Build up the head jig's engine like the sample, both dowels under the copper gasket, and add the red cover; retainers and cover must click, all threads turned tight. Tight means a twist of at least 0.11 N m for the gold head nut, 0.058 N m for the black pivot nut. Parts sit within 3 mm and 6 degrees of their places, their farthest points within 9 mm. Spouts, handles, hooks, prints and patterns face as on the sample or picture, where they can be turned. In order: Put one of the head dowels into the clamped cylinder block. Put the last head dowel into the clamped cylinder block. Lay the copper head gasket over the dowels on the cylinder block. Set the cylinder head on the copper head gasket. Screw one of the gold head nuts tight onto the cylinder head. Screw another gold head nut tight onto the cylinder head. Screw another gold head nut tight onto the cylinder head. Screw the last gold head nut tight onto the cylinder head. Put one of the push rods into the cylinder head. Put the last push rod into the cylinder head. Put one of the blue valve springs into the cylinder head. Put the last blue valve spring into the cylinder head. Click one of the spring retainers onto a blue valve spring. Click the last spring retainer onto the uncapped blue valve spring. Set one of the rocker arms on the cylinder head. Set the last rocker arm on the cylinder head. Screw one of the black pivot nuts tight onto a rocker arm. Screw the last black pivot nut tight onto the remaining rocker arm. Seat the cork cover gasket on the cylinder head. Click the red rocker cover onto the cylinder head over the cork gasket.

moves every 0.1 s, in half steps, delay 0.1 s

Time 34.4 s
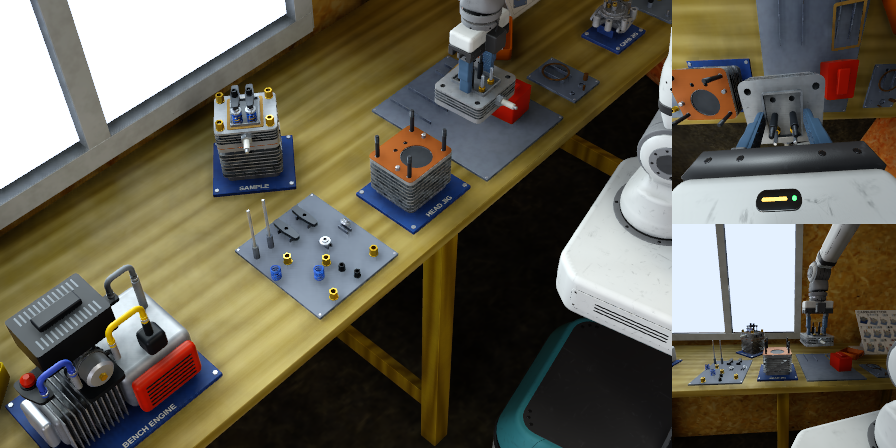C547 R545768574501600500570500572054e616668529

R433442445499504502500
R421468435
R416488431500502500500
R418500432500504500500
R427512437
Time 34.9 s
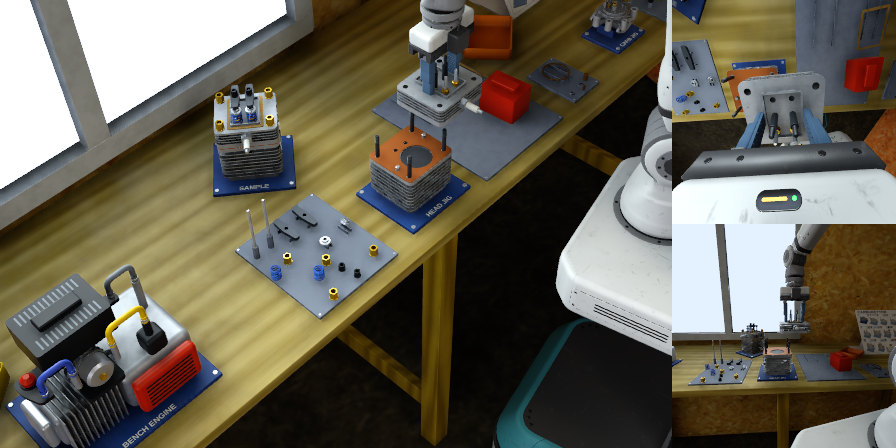C547 R525761557501600500572499570054e608669529

R439520446499502502500
R462524468
R484524489
R498514499
hold
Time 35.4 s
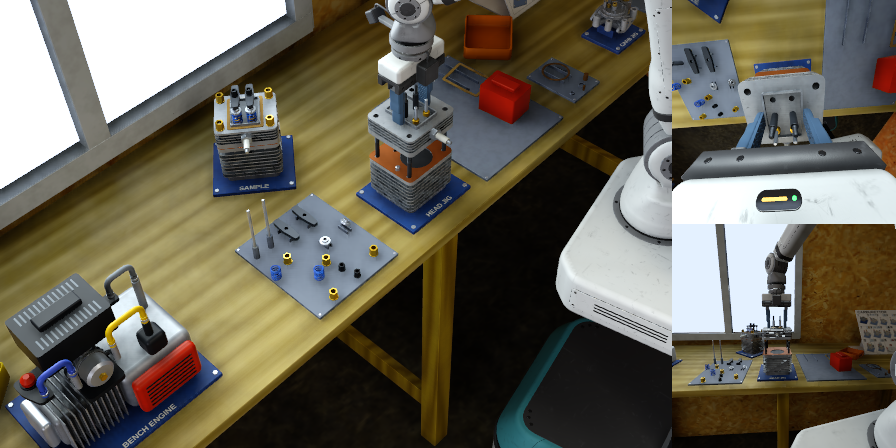C547 R517767550500600500572500569054e600670530

hold
hold
R500500500
R500506500
R502508501
R502508501
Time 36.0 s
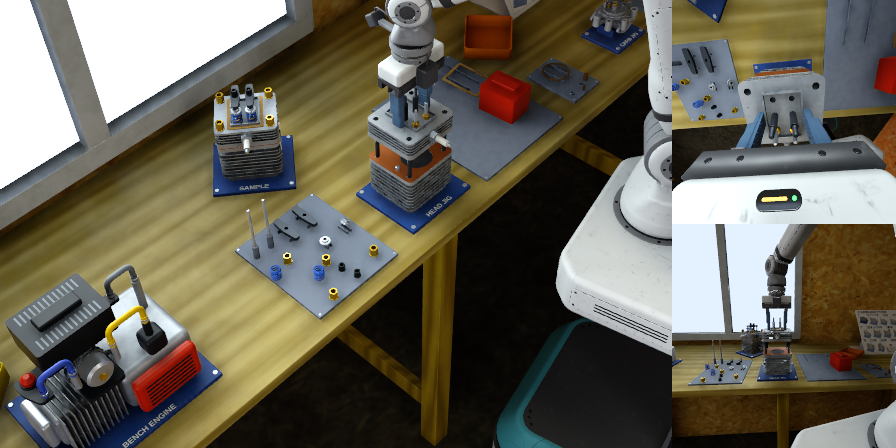C547 R516769550500600500572500569054e599671530

R502508499
R501506498
R500502500
hold
hold
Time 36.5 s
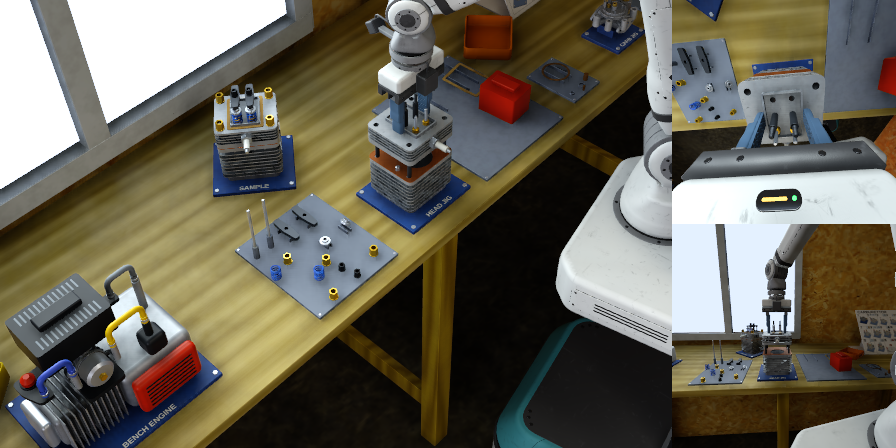C547 R516772550500600500572500569054e598671530

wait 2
R501502498
R501510498
R502518501
R502520501
R500518500
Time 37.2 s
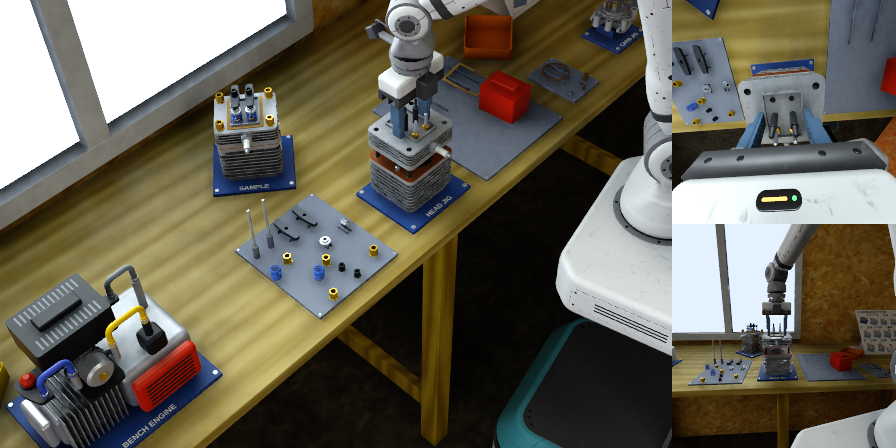C547 R517776550500600500572500569054e596671531

R501514498
R500510500
R502508501
R502506501
R500506500
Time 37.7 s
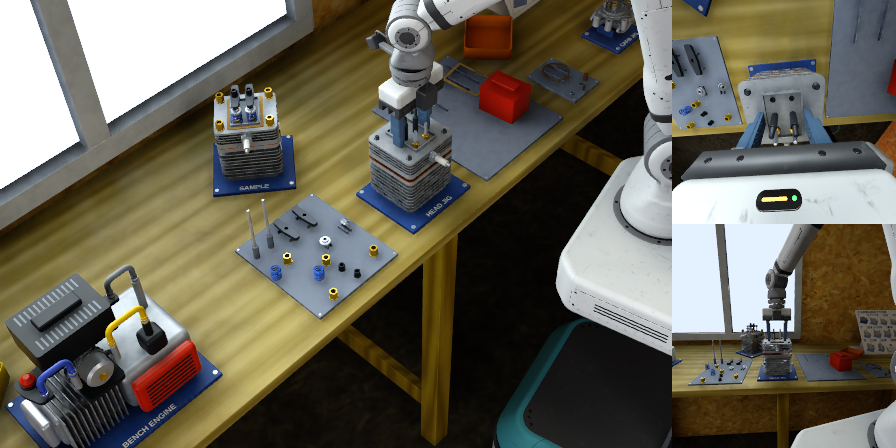C547 R517780550500600500572500569054e594672531

hold
R500500500
hold
hold
R501502498500500500510
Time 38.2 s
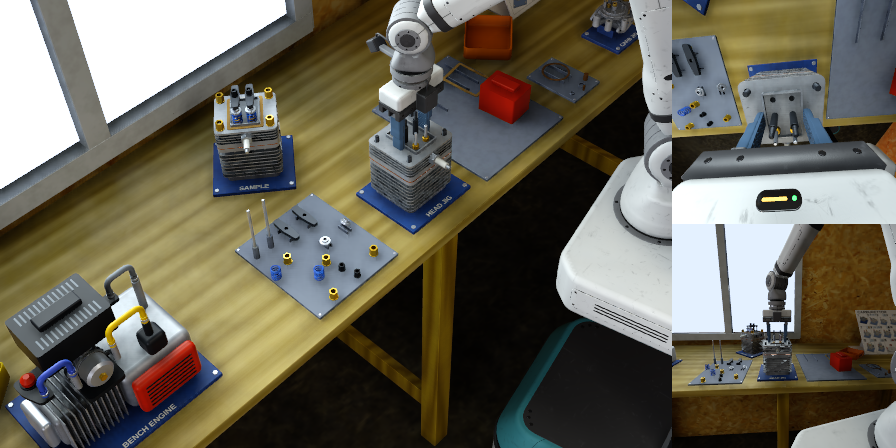C547 R517781550500600500572500569054e594672531

R501502498500500500507
hold
hold
R502502501
hold
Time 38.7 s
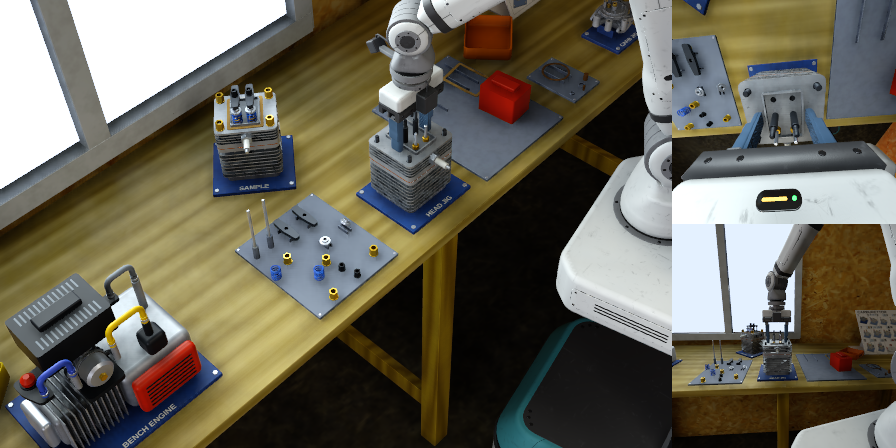C547 R517781550500600500572500569061e593672531

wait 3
R502490501
R502472501
R500446500
R497428495500498500462
R484432470500478500500
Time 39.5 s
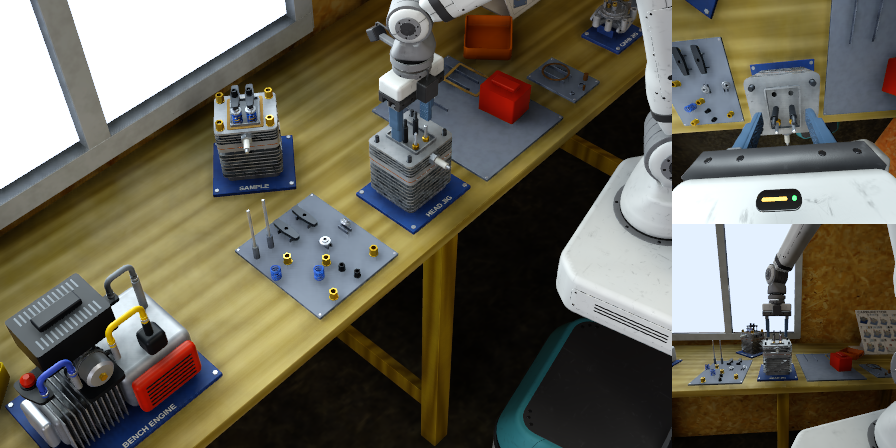C547 R516771550500600500572500569059e598671530

R470450441500454500500
R459484419500434500500
R455514412500420500500
R456542416500414500500
R460562425500412500500
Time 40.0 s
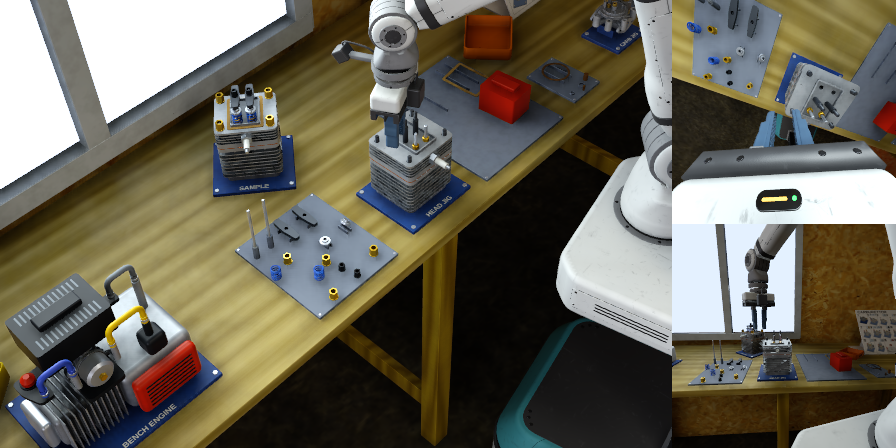C547 R506769530500600500518500598023e592673525

R467576436498412499500
R471584443498414499500
R475590451500414500500
R478592456499414502500
R484590468499424502500
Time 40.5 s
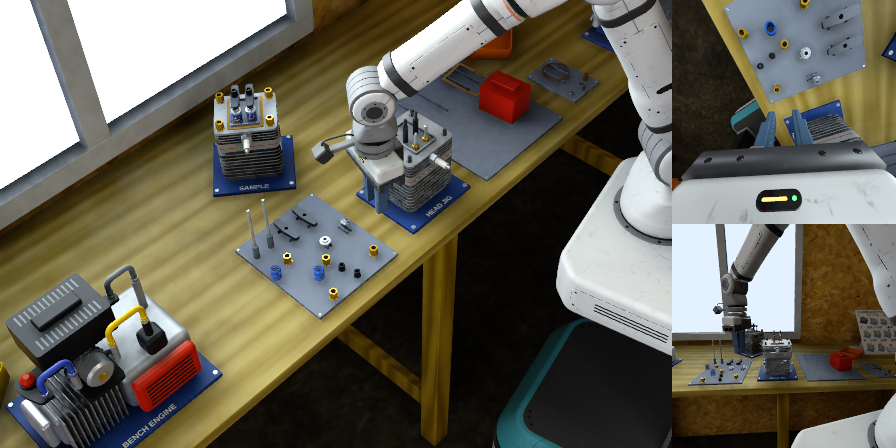C547 R499792515501600500441500581023e575680520

R491582481500436500500
R496560493500462500500
R499536498499484502500
R502516501
hold
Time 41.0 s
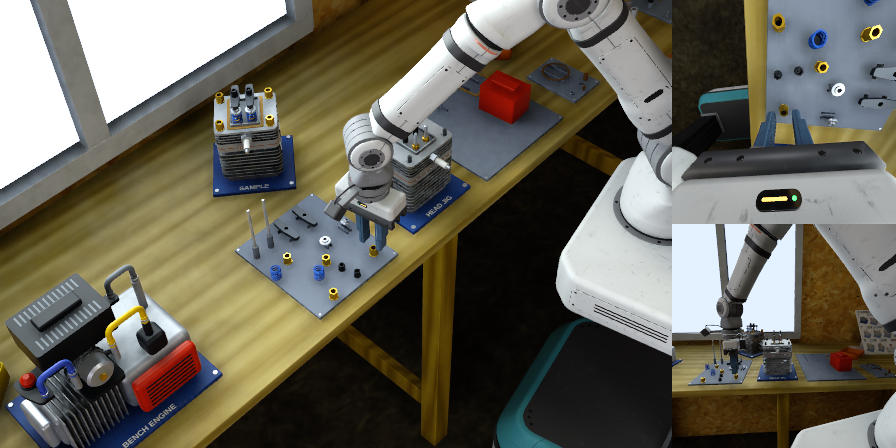C547 R498807512500600500419500559023e567685518

R500500500
hold
R500500500
R500510500
R500518500
R500522500
R500518500
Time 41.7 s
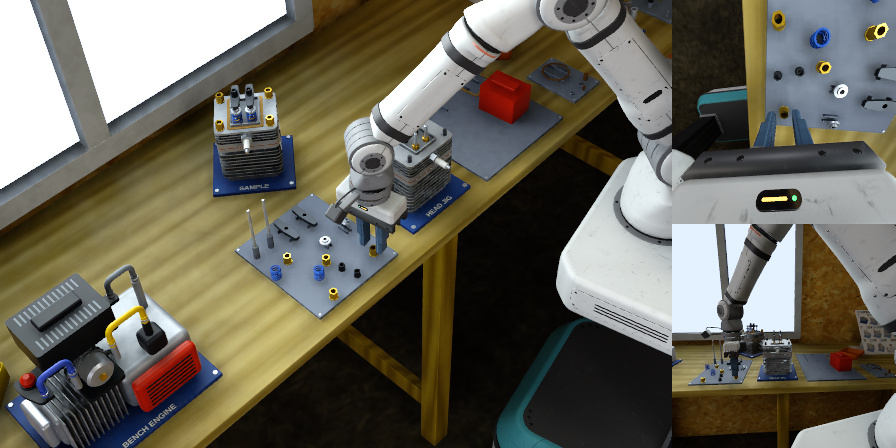C547 R497809512500600500419500559023e565686518

R500510500
hold
hold
R500500500500500500484
hold
hold
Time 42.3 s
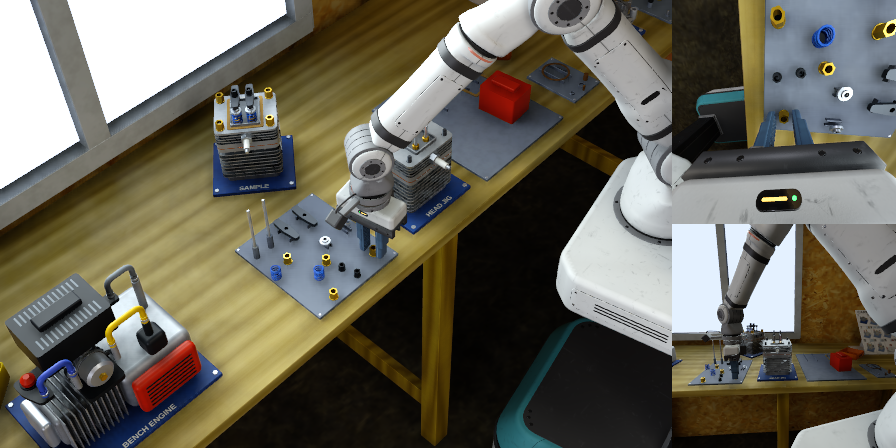C547 R497811512500600500419500559019e564687518

hold
hold
hold
R502486501500498500500
R503470503500490500500
R511448514500460500500
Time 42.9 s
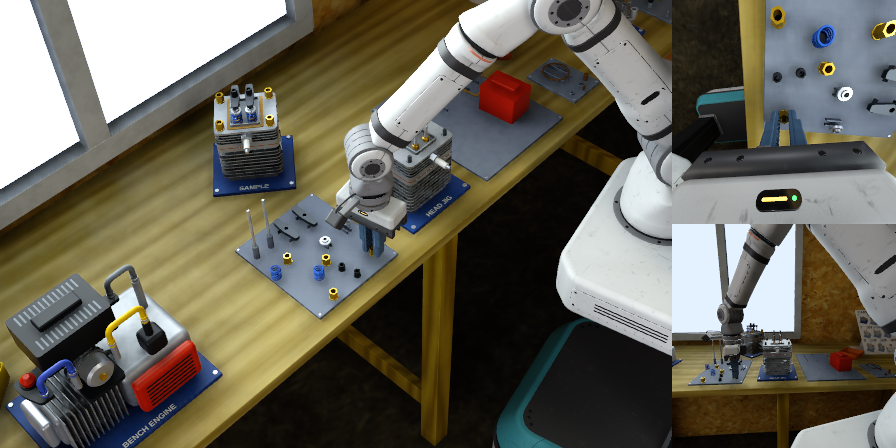C547 R497809512500600500418500558012e566686518

R518430524500428500500
R524422532500408500500
R527420537501398498500
R530420540501396498500
R532420541500396500500
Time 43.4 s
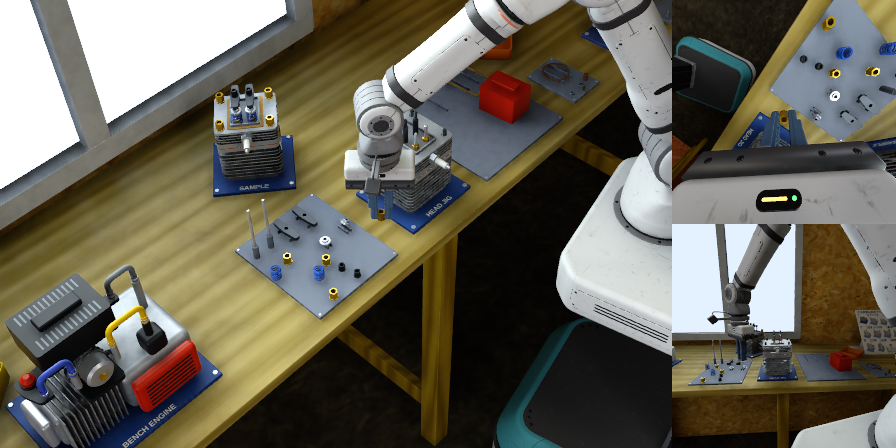C547 R503790520500600500401500487012e581677523

R533424543500394500500
R534430546501394498500
R537446551501400498500
R539466551500412500500
R527496535500444500500
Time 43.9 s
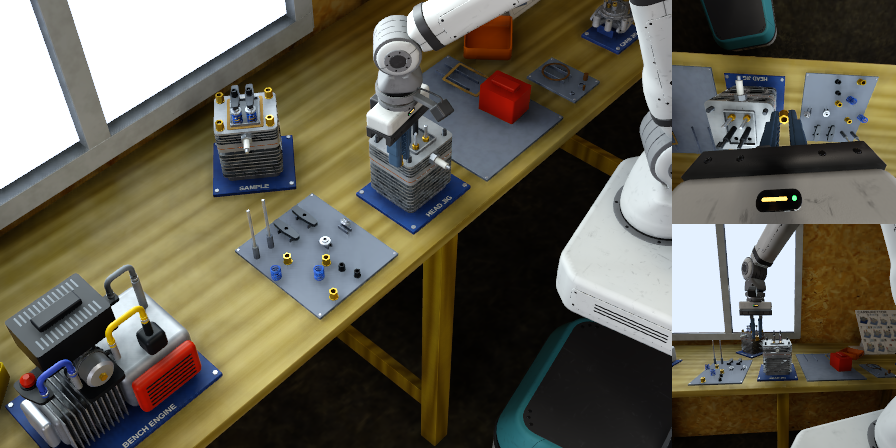C547 R512773532500600500452500412012e597671526

R510516515502476501500
R501518502502492501500
R500506500500498500500
hold
hold
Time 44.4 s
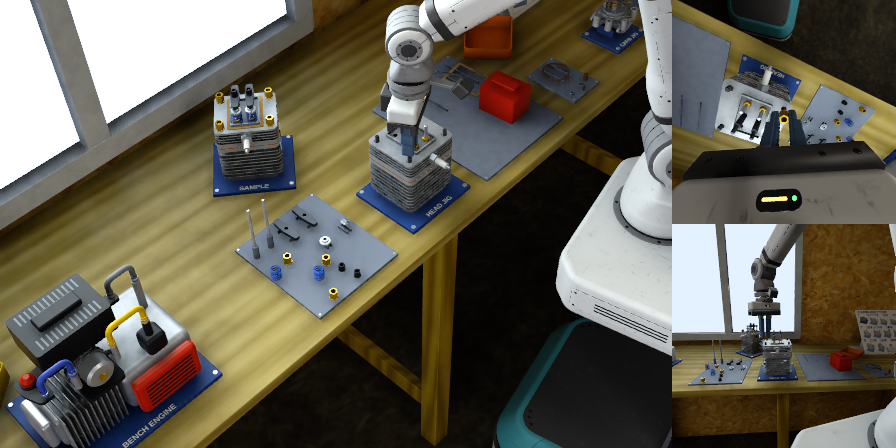C547 R515774536500600500469500405012e597671527

R500506500
R500512500
R500514500
R501514498
R501512498
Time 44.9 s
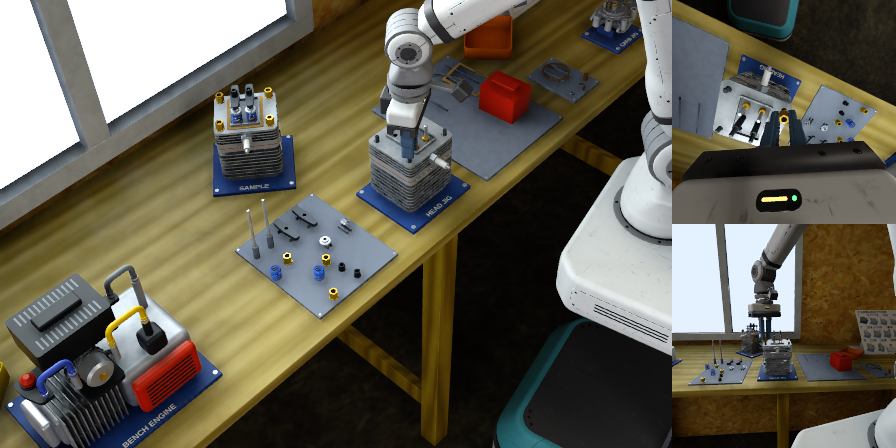C547 R515777536500600500469500405012e595671527

R500510500500508500500
R500506500500548500500
R498502499500594500500
R498502499500616500500
R498502499500618500500
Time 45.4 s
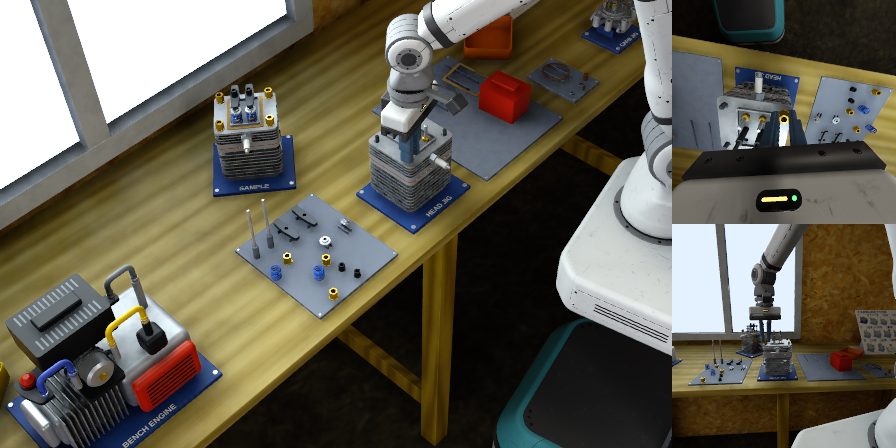C547 R515779536501600500430500429012e595672527

R498502499500618500500
R498502499500620500500
R498502499500620500500
R498502499500620500500
R498502499500620500500
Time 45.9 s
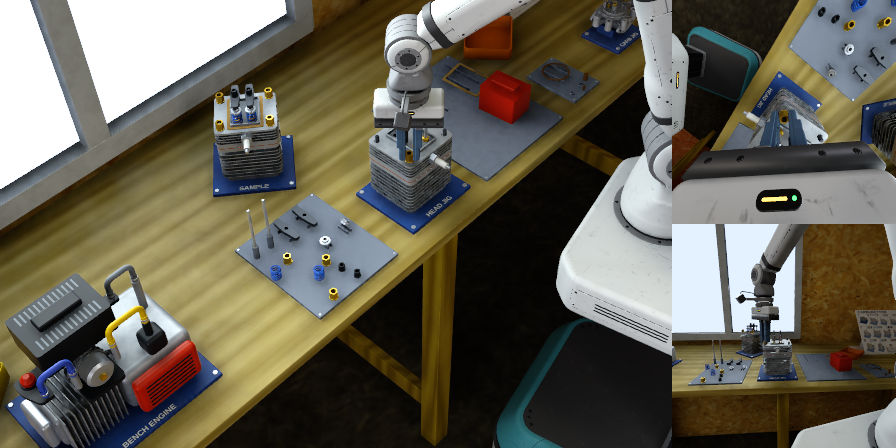C547 R515779536501600500405501531012e594672527

R498502499500620500500
R500502500500620500500
R500502500500620500500
R500502500500620500500
R500502500500620500500
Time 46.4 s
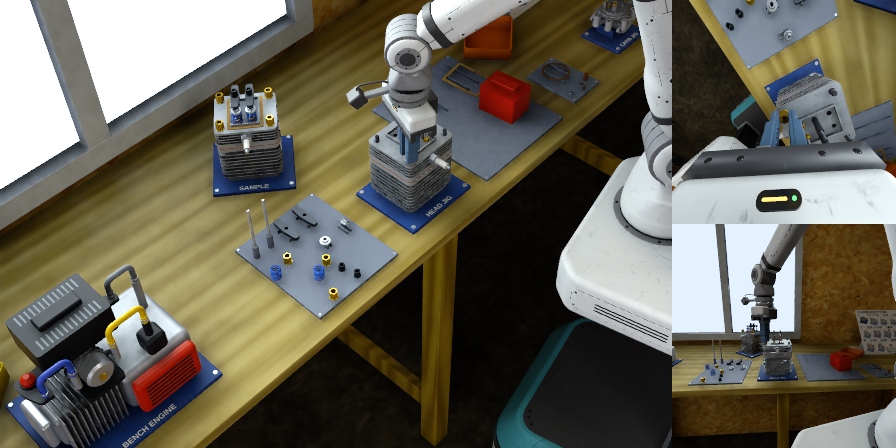C547 R514779536500600500485500599012e594672527

R500502500500620500500
R500502500500620500500
R500502500500618500500
R500502500500618500500
R500502500500620500500
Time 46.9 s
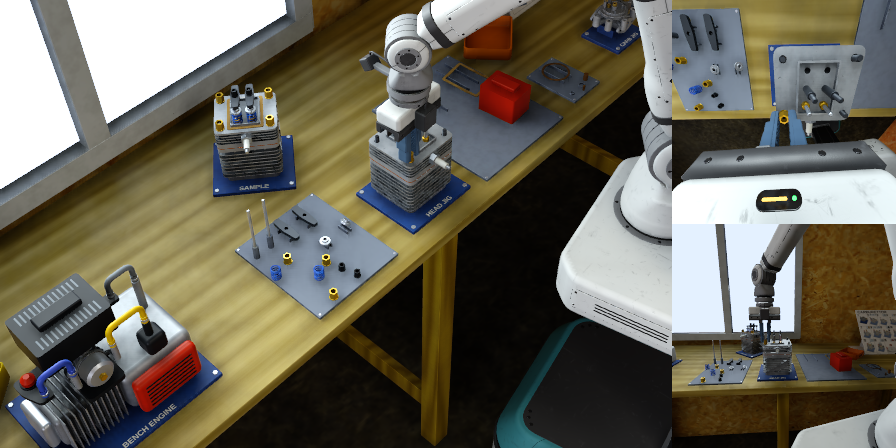C547 R515779536500600500582500558012e594672527

R500502500500620500500
R501502498500620500500
R501502498500620500500
R501502498500620500500
R501502498500620500500
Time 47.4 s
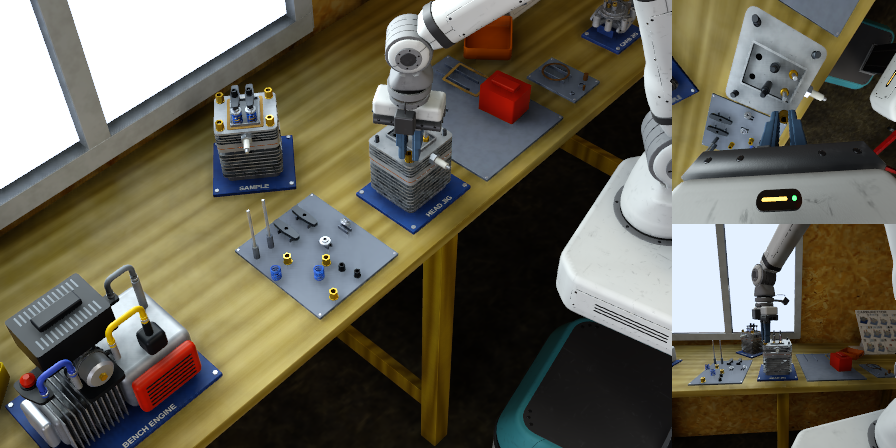C547 R515779536500600500588500452012e595672527

R501502498500620500500
R501502498500612500500
R499502498500570500500
R498502499500526500500
hold
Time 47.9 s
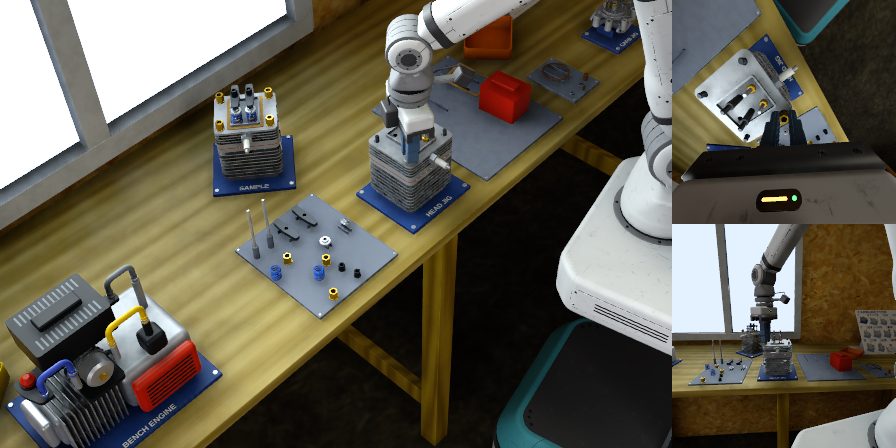C547 R515779536501600500521500402012e594672527

hold
R498502499500498500510
R498502499500498500506
hold
hold
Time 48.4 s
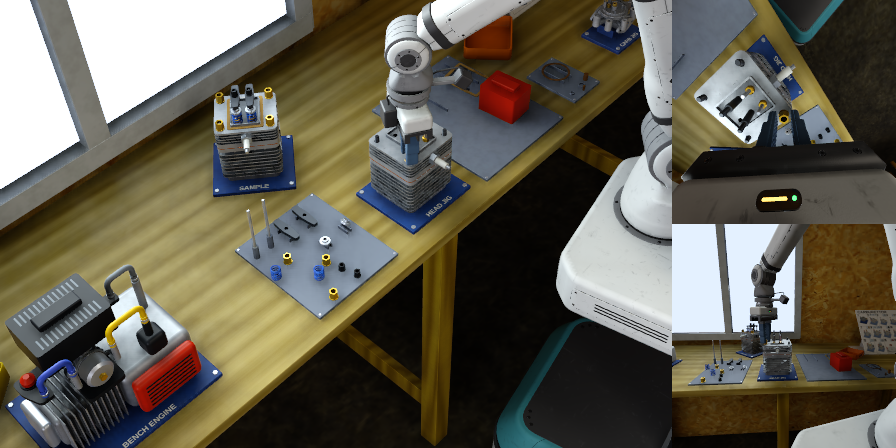C547 R515779536501600500520500402018e594672527

R502498501499492502500
R500498500500452500500
R500500500500408500500
R498500499500386500500
R500500500500382500500
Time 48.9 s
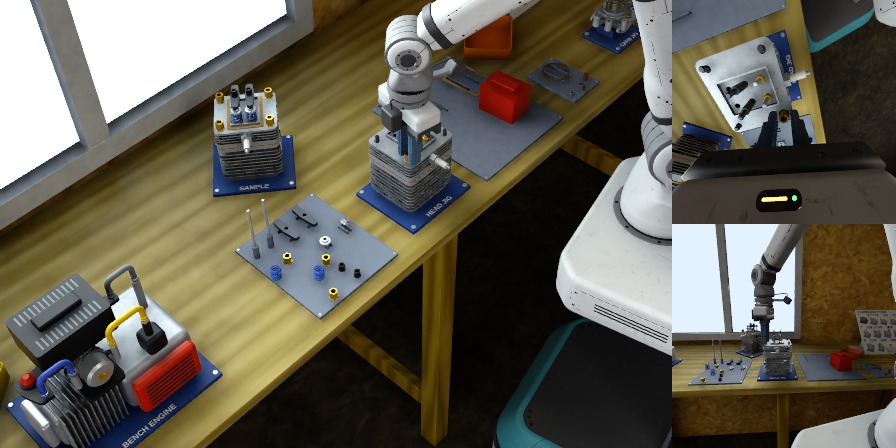C547 R515779536500600500570500428018e594672527

R500498500500382500500
R500500500500382500500
R500500500500382500500
R500500500500382500500
R500498500500382500500
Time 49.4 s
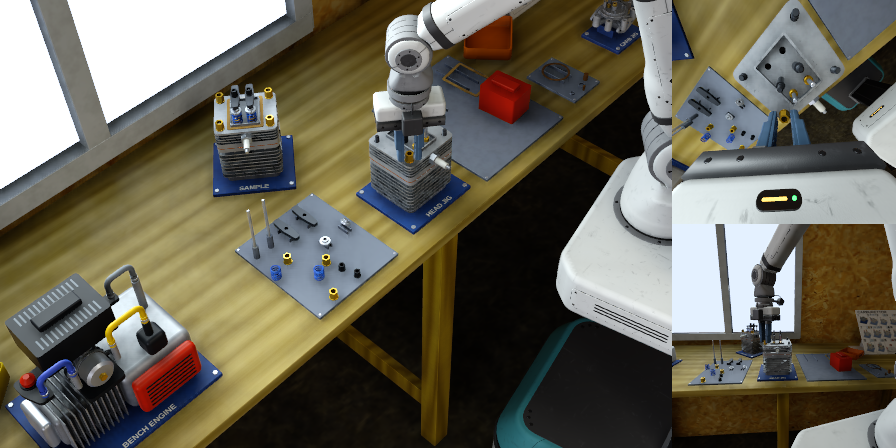C547 R515779536500600500596500529018e594672527

R500498500500384500500
R500500500500384500500
R500500500500382500500
R500500500500382500500
R500498500500382500500
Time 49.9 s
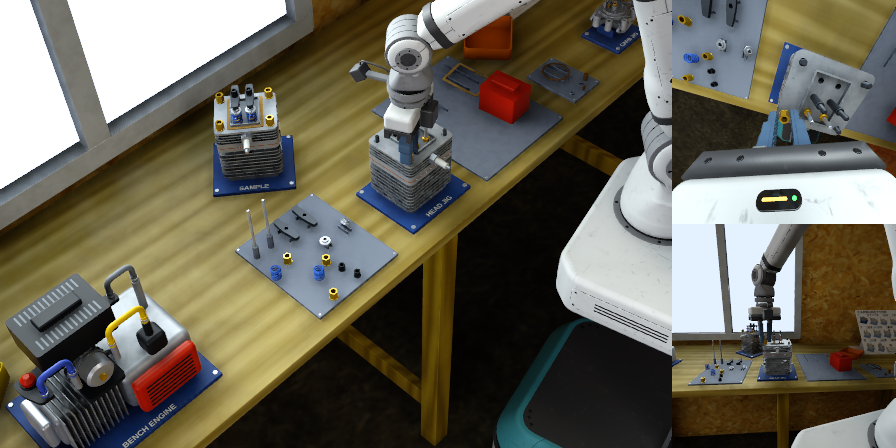C547 R514779536500600500519500598018e595672527

R500500500500382500500
R500500500500382500500
R502500501502382501500
R502498501502382501500
R501498498500382500500
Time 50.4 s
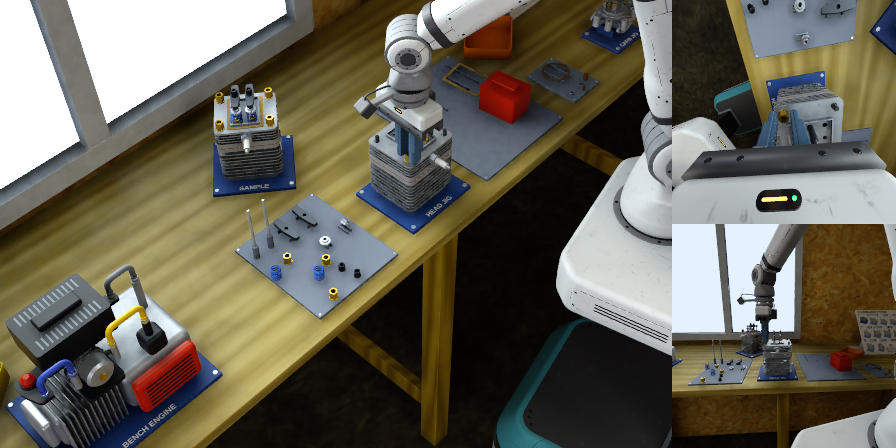C547 R515779536500600500422500562018e595672527

R498500499500382500500
R500500500500382500500
R500500500500382500500
R500500500500384500500
R500500500500392500489
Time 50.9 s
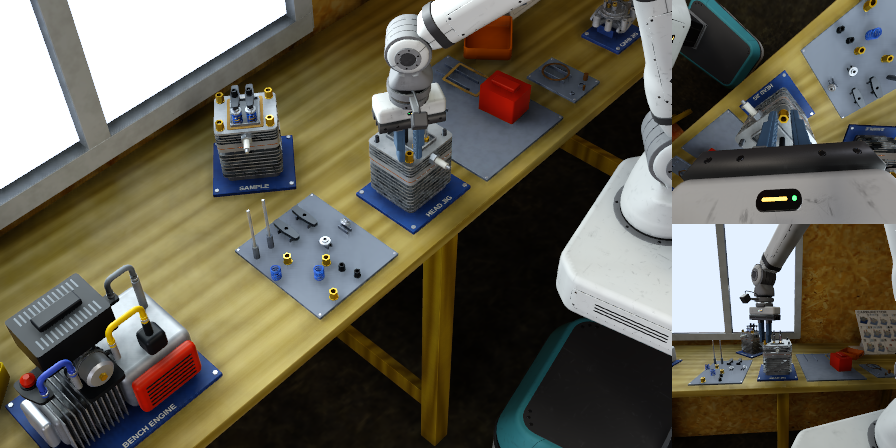C547 R514779536500600500409500459018e594672527

R500498500500430500500
hold
R500500500500496500500
hold
hold
R500500500499548502500
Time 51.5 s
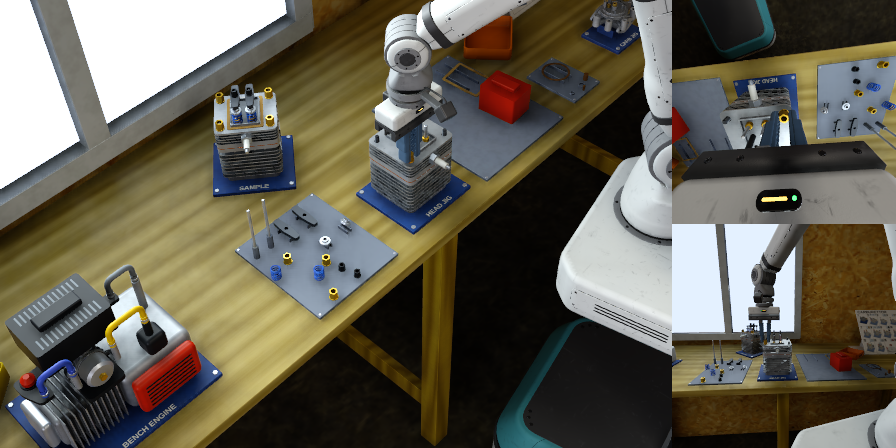C547 R515779536501600500426501433012e594672527

R500500500500598500500
R500500500500616500500
R500500500500618500500
R500500500500618500500
R500500500500618500500
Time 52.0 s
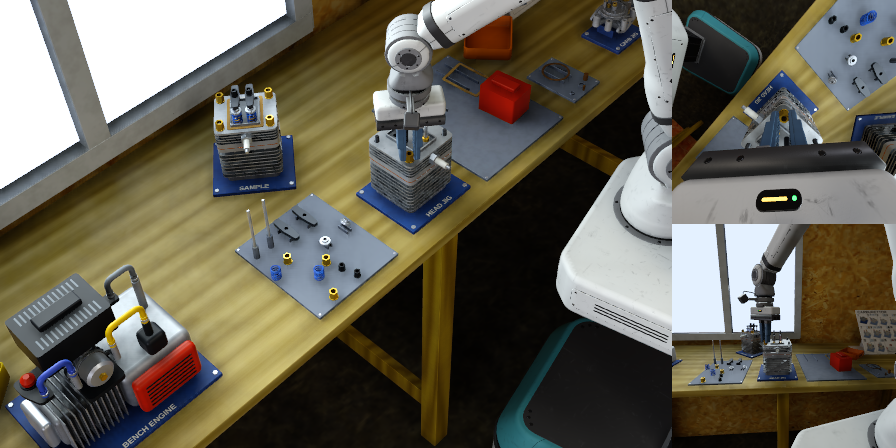C547 R515779536500600500401500516012e595672527

R500500500500618500500
R500500500500618500500
R500500500500618500500
R500500500500618500500
R500500500500618500500
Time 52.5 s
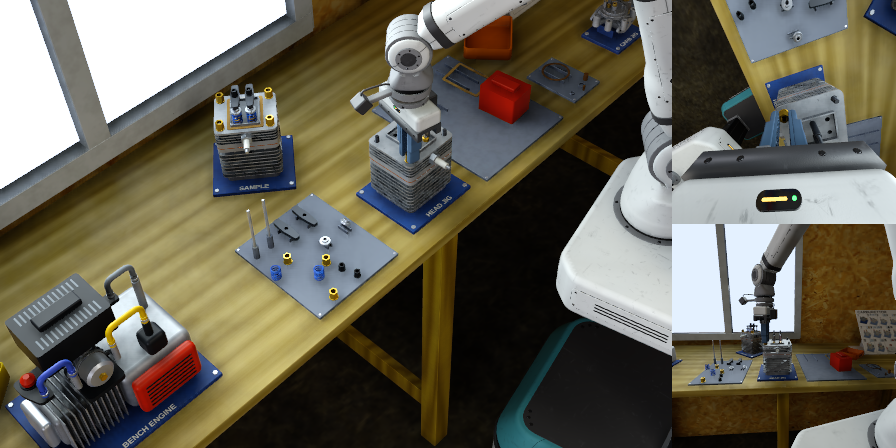C547 R515779536500600500469500595012e595672527

R500500500500618500500
R500500500500618500500
R500500500500618500500
R500500500500618500500
R500500500500616500500
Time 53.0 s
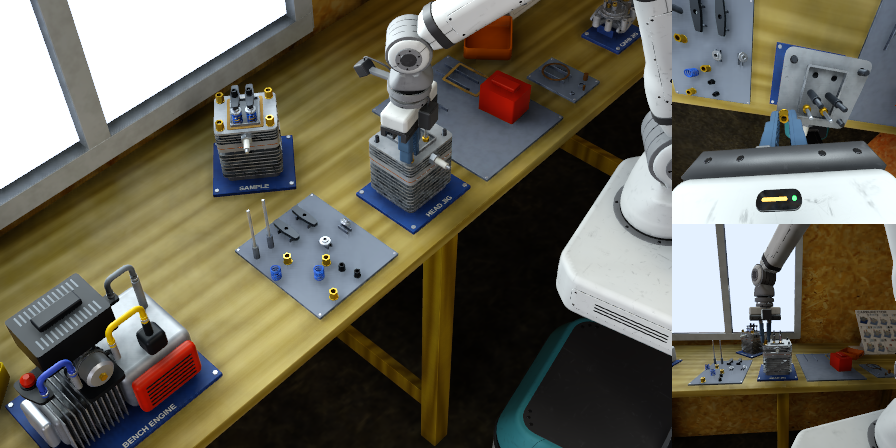C547 R515779536500600500570500572012e595672527

R500500500500616500500
R500500500500618500500
R500500500500618500500
R500500500500618500500
R500500500500618500500
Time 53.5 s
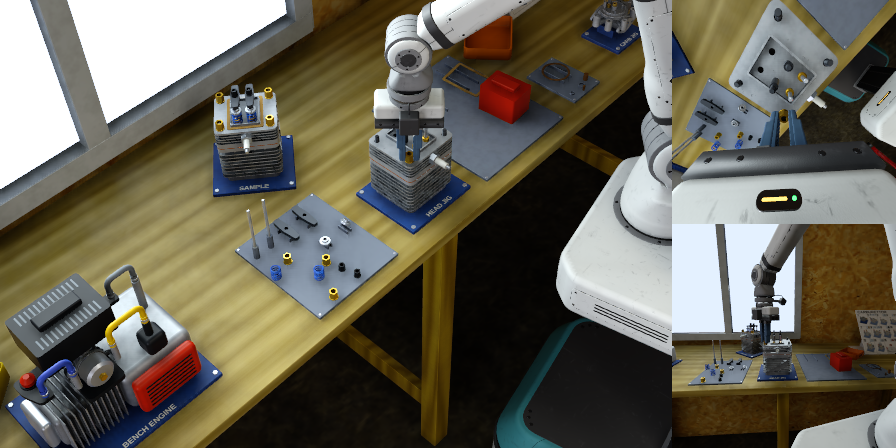C547 R515779536500600500596500472012e594672527

R500500500500618500500
R500500500500618500500
R500500500500610500510
R500500500500570500506
R500500500500526500500
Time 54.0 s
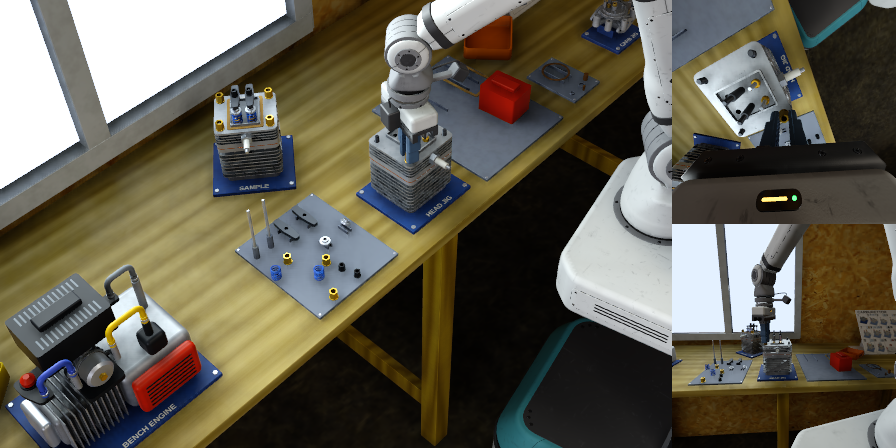C547 R515779536501600500525500403017e594672527

hold
R500500500500492500500
R500500500500450500500
R500498500500408500500
R501498498500386500500
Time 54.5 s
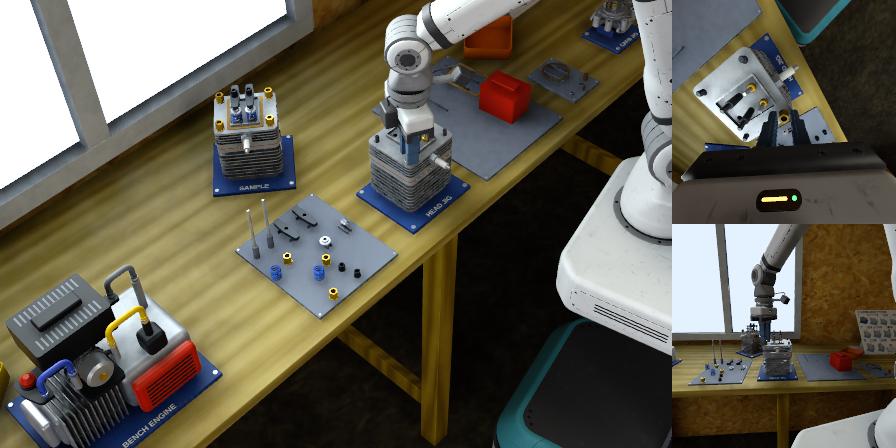C547 R515779536501600500543500410018e594672527

R501500498500382500500
R500500500500382500500
R499500502500382500500
R500500500500382500500
R500500500500382500500
